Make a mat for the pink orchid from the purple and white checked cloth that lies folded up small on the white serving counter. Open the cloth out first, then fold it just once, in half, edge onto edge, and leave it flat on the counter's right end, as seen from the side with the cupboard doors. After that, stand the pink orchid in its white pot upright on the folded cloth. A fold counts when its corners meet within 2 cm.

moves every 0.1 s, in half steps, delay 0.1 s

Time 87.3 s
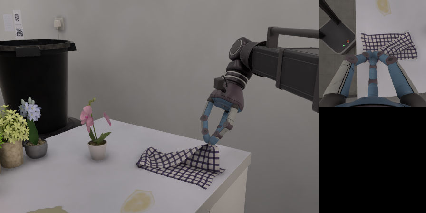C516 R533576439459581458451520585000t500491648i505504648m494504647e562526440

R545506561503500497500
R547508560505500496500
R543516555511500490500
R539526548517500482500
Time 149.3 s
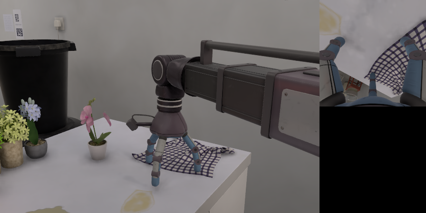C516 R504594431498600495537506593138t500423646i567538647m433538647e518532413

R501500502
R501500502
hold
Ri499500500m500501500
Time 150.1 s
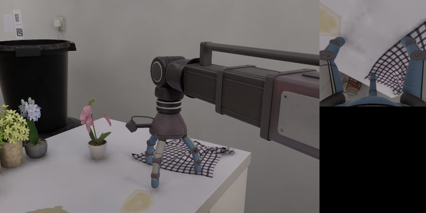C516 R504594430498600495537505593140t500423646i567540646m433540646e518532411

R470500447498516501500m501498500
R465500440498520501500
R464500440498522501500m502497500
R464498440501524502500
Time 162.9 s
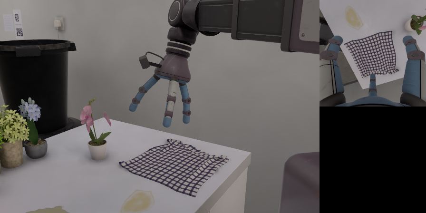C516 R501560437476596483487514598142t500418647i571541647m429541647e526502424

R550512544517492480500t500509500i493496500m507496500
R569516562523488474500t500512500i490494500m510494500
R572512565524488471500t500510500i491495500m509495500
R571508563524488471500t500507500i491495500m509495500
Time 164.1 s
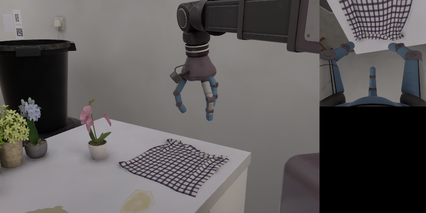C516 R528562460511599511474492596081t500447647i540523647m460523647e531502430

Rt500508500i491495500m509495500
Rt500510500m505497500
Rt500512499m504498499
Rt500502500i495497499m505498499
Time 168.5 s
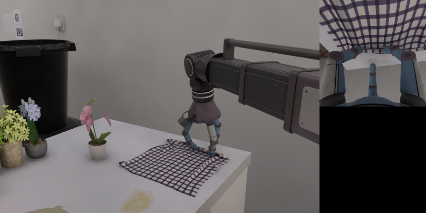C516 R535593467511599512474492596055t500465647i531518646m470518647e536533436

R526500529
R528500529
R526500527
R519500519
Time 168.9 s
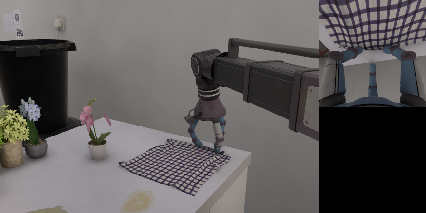C516 R539593472511599512474492596055t500465647i531518646m470518647e540533441

hold
hold
hold
R501498502
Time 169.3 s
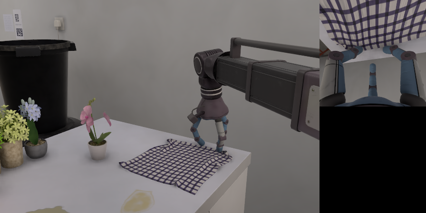C516 R540593473511599512474492596055t500465647i531518646m470518647e541533442

R500490500e497490499
R500474500e497476499
R499456498e497460497
R500440500e497448497
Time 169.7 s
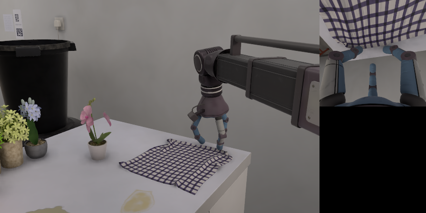C516 R541589473512599512474491596055t500465647i531518646m470518647e541529442

R500430500e494446496
R500432500500500500500e497446497
R500434500e497446499
R500438500e500446500
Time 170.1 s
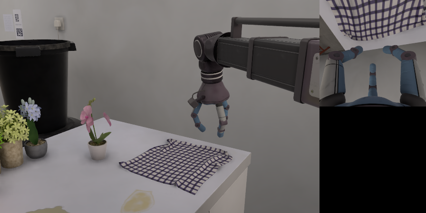C516 R541578473512598513473491596055t500465647i531518646m470518647e540519442

R500448500e501446504
R500464500e501464504
hold
hold
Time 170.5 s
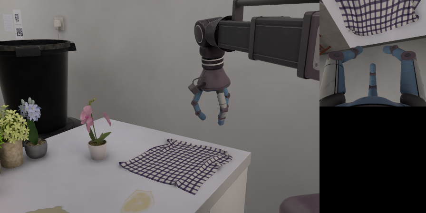C516 R541572473512599512474491596055t500465647i531518646m470518647e541511442

hold
R477504482490496508500t500496500i503502500m497502500
R455506464480490515500t500491500i508505500m492505500
R435506450471484522500t500486500i512507500m488507500
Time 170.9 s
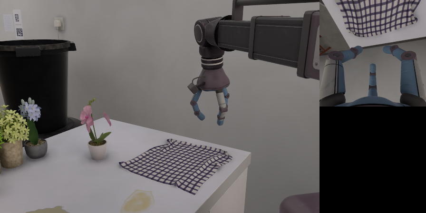C516 R537573471508599507472495596062t500461647i534519646m467519647e540512442

R433502448470484525500t500483500i515508500m485508500
R433498448470484525500t500482500i516509500m484509500
R433492448470484525500t500482500i516509500m483509500
R433488448470484525500t500482500i516509500m484509500
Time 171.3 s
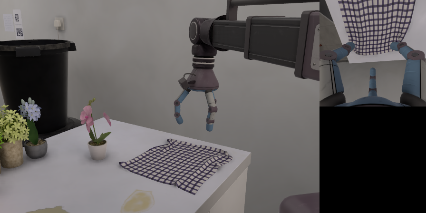C516 R524573461493599489462507592105t500439647i552530647m448530647e537512444

R438484451472486524500t500482500i516509500m484509500
R458488468482490516500t500486500i514508500m486508499
R480494483t500491500
Rt500496499
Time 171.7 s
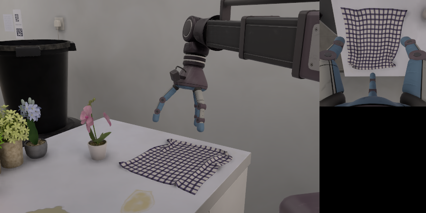C516 R516570454484596476454514588142t500420647i570540647m430540647e534512445

R500500500498500501500i501501500m499501500
hold
hold
hold
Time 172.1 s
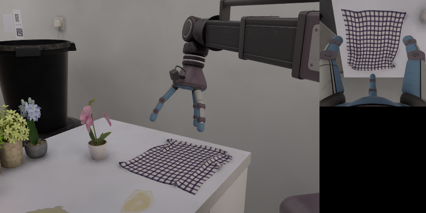C516 R515571454483596475454515588142t500418646i571541647m429541647e534512445

R520500496500516500500t500504500i497498500m502499500
R538500494500530500500t500510500i492496500m507496500
R551500489500540500500t500513500i490494500m510494500
R551500489500542500500t500511500i491495499m510494499
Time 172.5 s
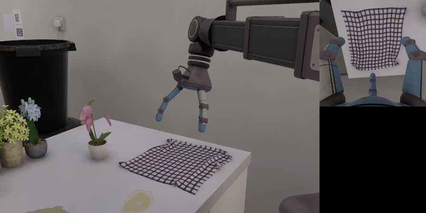C516 R521570453480596478467515593131t500428646i564537647m436537647e540512443

R551500489500542500500t500507500i491495499m509495499
R552500491500542500500t500505500i490494500m510494500
R554500491500542500500t500504500i489494500m511494500
R549500490500540500500t500505500i489494500m511494500
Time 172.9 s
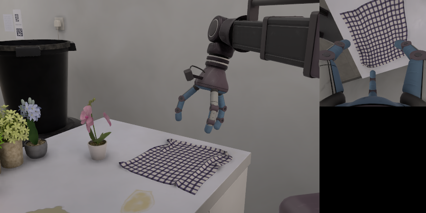C516 R530570451475595484493515599107t500436647i552530647m448530647e551512437

R534500493500526500500t500507500i490494500m511494500
R516500497500512500500t500508500i491494500m509494500
Rt500508500i496497500m505497500
Rt500509500i496498500m503498500
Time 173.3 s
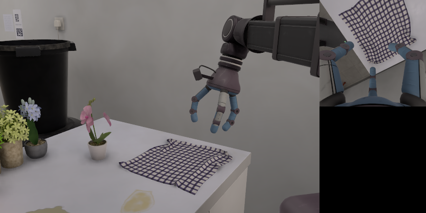C516 R534570450473595487505515599084t500445647i541524647m459523646e556512434

Rt500509500m502499500
Rt500501500i495497500m505497500
Rt500501500i499500500m501500500
Rt500502500i498499500m502499500
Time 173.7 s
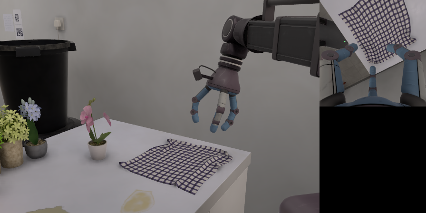C516 R534570451473595487504515599075t500451647i538522647m462522646e556512434

Rt500511499i489494498m511494498
Rt500503500i501500500m499501500
hold
hold
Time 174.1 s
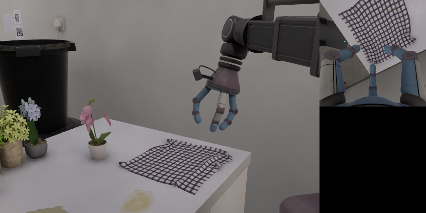C516 R534570451473595487504515599071t500456647i537521646m463522646e556512434

hold
hold
R500506500
R500520500e499520498
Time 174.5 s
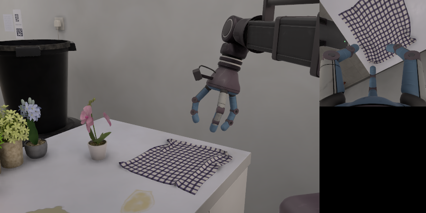C516 R534571450473595487504515599074t500455647i539522647m461523646e556512434

R500538500e497536499
R500556500e497548497
R500566500e495554497
R500568500e495554497
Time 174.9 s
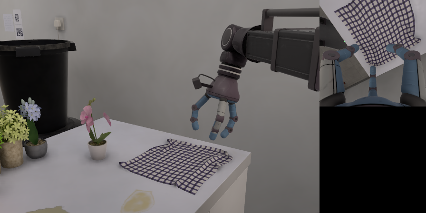C516 R534579450474596487504514599074t500455647i539522647m461523646e555520434

R500562500e497554499
R500550500e503552501
R500532500e503534503
hold
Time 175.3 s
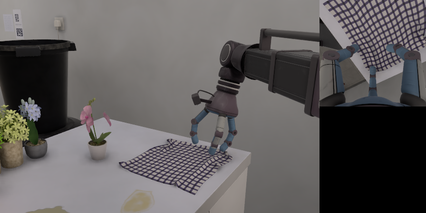C516 R534588450473595487504515599074t500455647i539522647m461523646e556529434

hold
hold
R500502500
R500512500e500510500
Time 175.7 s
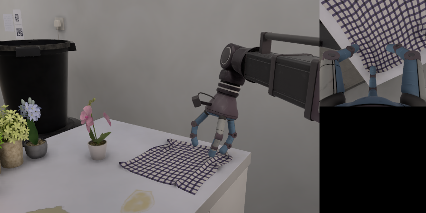C516 R534588450473595487504515599074t500455647i539522647m461523646e556529434

R500520500e500520500
R500520500e500520500
hold
hold
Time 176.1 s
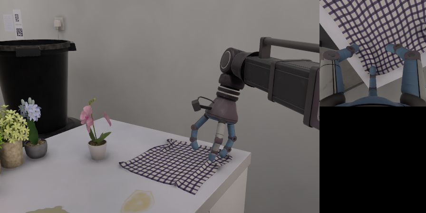C516 R534591450473595487504515599074t500455647i539522647m462523646e556532434

hold
R505498503
R509498503499500503500
R520498504
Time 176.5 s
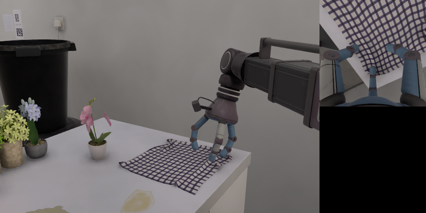C516 R535590451473595487504515599074t500455647i539522647m462523646e556532434

R527498506499500503500
R532498506
R532498506
R531500505
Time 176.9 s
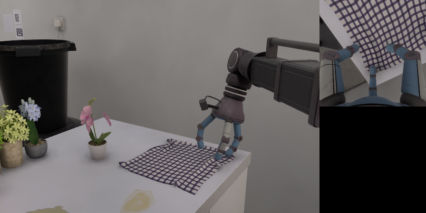C516 R540590452472595486504515599074t500455647i539522647m462523646e561532436

R533500506
R533500506
R532500506
R520500504
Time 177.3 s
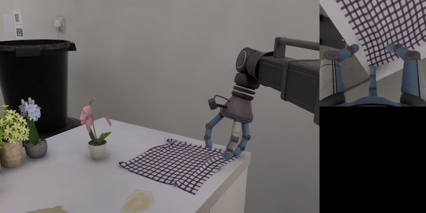C516 R546590453472595486504515599074t500455647i539522647m462523646e566532436

hold
hold
hold
R500496500
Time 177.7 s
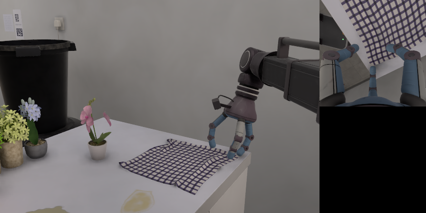C516 R547590453472595486504515599074t500455647i539522647m462523646e567532437

R500484500e500484500
R500470500e502470499
R500462500e502462499
R500468500e502470499
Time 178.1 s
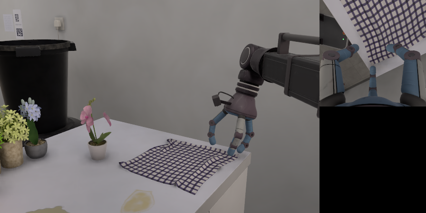C516 R547586453472595486504515599074t500455647i539522647m462523646e567528437

R500484500
hold
hold
R471508516499500485500
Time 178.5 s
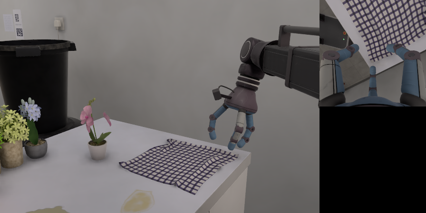C516 R547584453472595486504515599074t500455647i539522647m462523646e567526436

R443514531499498471500
R420516543497496459500
R416510545498496456500
R418502544498498456500
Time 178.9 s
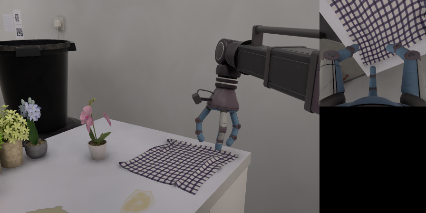C516 R534586460496599485506515599074t500455647i539522647m461523646e547526444

R418498544499498458500
R418492544497498459500
R423488542498496461500
R446488528499498473500
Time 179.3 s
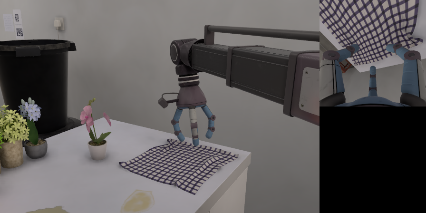C516 R522585467519597484508515599074t500455647i539522647m461523646e520526454

hold
hold
R502500499500500500500
hold
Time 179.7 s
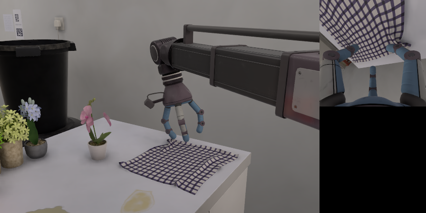C516 R519584469524596484509514599074t500455647i539522647m461523646e514526456

R501502502
R501510502e501510502
R502524499e501524502
R500536500e500536500
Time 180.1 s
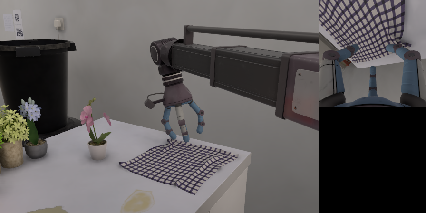C516 R519586469525596484509514599074t500455647i539522647m461523646e514527456

R500536500e500536500
R500524500e500524500
hold
hold
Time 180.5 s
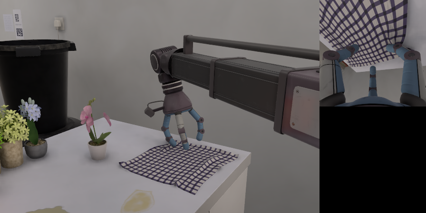C516 R519591469525596484509514599074t500455647i538522646m461523646e514532456

R500498500
hold
Ri501501500
hold
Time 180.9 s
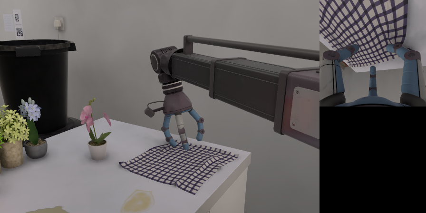C516 R519591469524596484509514599074t500455647i539522646m461523646e514532456

R497498503497500499500
R494496508497500497500
R487496517
R482498523
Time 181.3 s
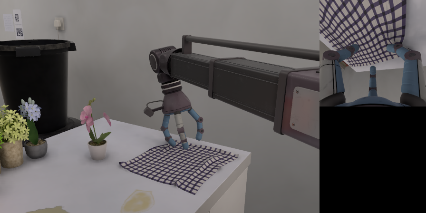C516 R518590470526595483509516598074t500455647i539523646m461523646e512532458

R478500528
R476500529
R476500531
R476500529
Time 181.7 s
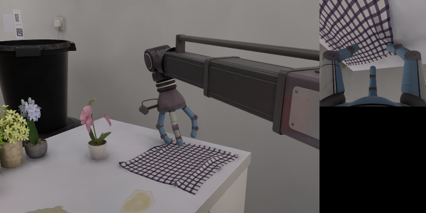C516 R514590475526595483509516598074t500455647i538522646m461523646e508532463

R476500531i501500500
R476500529
R483500520
R492500509
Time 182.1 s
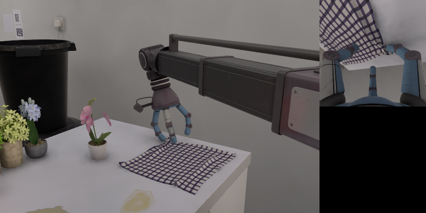C516 R510590480526595483509516598074t500455647i539522646m461523646e504532468

hold
hold
R500498500
R500488500e498488501
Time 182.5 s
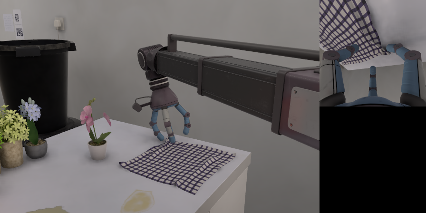C516 R509590480526595483509516598074t500455647i539522646m461523646e504532468

R500472500e498472501
R500454500e496458501
R500440500e495448504
R500432500e493446504
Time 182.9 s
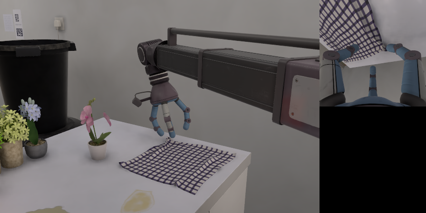C516 R509582480526595482509516598074t500455647i539522646m461523646e504525468

R500432500500500500500e493446504
R501434502e495446504
R501436502e498446501
R500434500e498446501
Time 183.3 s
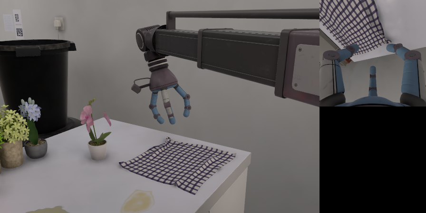C516 R509573480527594482509516598074t500455647i539522646m461523646e503515469

R500436500e500446500
R500436500e499446498
R500442500e503446497
R502454499e505452496
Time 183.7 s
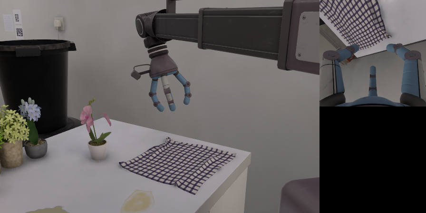C516 R509563480527595482509516598074t500455647i539522646m461523646e504505469

hold
hold
hold
R496504470497488509500t500498500i502502500m498501500
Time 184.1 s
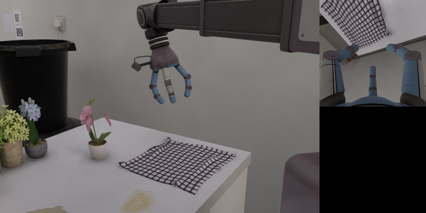C516 R510560480526595483509516598074t500455647i539522646m461523646e504502468

R496506438495476518500t500492500i507504500m493504500
R496508411494466527500t500487500i511507500m488506500
R495508409492466528500t500484500i514508500m485508500
R494506411492466528500t500483500i516509500m484509500
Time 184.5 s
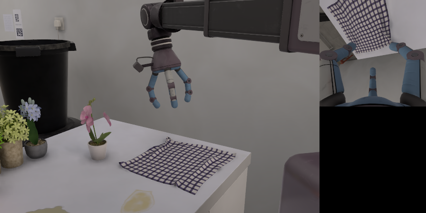C516 R508561467516597483490519598098t500443647i549528647m451528647e509502455

R495504413492466528500t500483500i516509500m484509500
R496500411492466528500t500481500i516509500m484509500
R496498411490466528500t500490501i512507500m488507500
R494498411492466528500t500492500
